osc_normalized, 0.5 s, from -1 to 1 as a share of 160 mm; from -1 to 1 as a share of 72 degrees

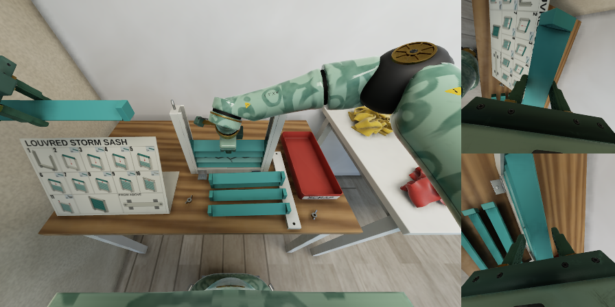R 554 7 914, 42 -1 -91, 91 0 42, 53. L 456 421 1117, 42 0 -91, 91 0 42, 42. Base. Head 0 50. Camera 163 0 1321, 64 0 -77, 0 -100 0

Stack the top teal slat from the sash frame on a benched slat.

[0.012, -0.001, -0.019, 0.000, 0.000, 0.000, 0.03, 0.000, 0.000, 0.000, 0.000, 0.000, 0.000, 0.41, 0.000, 0.000, 0.000, 0.000, 0.000]
